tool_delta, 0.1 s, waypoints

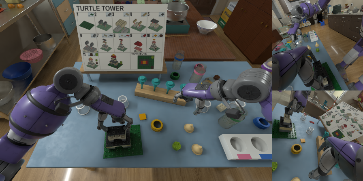R 199 426 252, 0 100 0, -77 0 63, 50, tips 16 2 124, 15 91 126, 6 43 74, -10 40 66. L -71 421 153, 3 94 -35, -100 0 -7, 35, tips 15 -13 113, 15 -81 114, 7 -45 63, -10 -43 56. Base. Head 0 52. Camera 1313, 0 79 61, 100 0 0

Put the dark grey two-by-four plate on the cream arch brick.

R500500500500500500501t500501500i500499500m500500500r500500500 L498500509500500500485t501483497i502517496m500500501r500500500 B500500500 E499499
